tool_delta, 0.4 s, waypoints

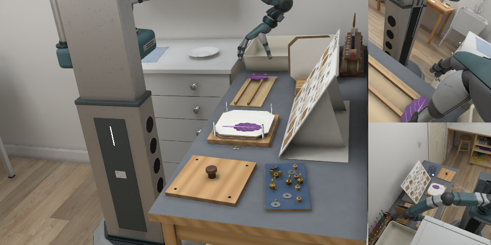R 217 601 1757, -7 96 -29, -98 0 21, 96, tips 15 -12 123, 21 106 124, 4 107 125. Base. Camera 711, -5 44 90, 99 12 0

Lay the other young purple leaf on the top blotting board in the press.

R501500500500500500500t500500500i500501500m500500500 B521500500
